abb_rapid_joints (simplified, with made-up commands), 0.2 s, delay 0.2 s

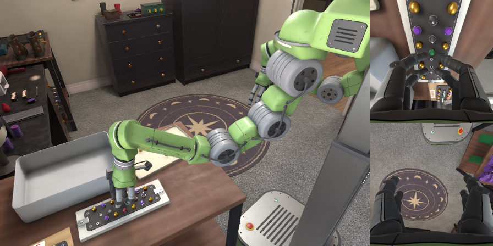R joints -11 -53 91 80 105 165 26, 362 -141 61, 0 0 -100, 0 100 0, 126, tips 18 -74 147, 18 74 147, -18 74 147, -18 -74 147. L joints 64 17 36 67 128 133 52, 309 699 52, 6 25 -97, -97 24 0, 16, tips 18 16 146, 18 -16 146, -18 -15 146, -18 15 146. Torso joints 624. Base. Camera -209 836 705, 63 -51 -59, -65 -76 -4
T_ROB_R: MoveAbsJ [-11.1,-52.5,91.3,79.6,105.3,164.5,26.3], v10, fine, tool0;
T_ROB_R: g_MoveTo 126.1;
T_ROB_R: Set_thumb [18.4,-73.8,146.7];
T_ROB_R: Set_index [18.4,73.6,146.7];
T_ROB_R: Set_middle [-18.4,73.6,146.7];
T_ROB_R: Set_ring [-18.4,-73.6,146.7];
T_ROB_L: MoveAbsJ [64.1,16.6,35.9,67.4,127.9,132.9,52.0], v10, fine, tool0;
T_ROB_L: g_MoveTo 16.0;
T_ROB_L: Set_thumb [18.4,15.9,146.3];
T_ROB_L: Set_index [18.4,-16.1,146.3];
T_ROB_L: Set_middle [-18.4,-14.6,145.7];
T_ROB_L: Set_ring [-18.4,14.7,145.7];
Set_torso [624.3];
Set_base [0.0,0.0,0.0];

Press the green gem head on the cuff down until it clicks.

T_ROB_L: g_MoveTo 3.6;
T_ROB_L: Set_thumb [18.4,8.1,146.8];
T_ROB_L: Set_index [18.4,-9.9,146.7];
T_ROB_L: Set_middle [-18.4,-9.1,146.8];
T_ROB_L: Set_ring [-18.4,9.0,146.8];
Set_base [0.1,0.0,0.0];
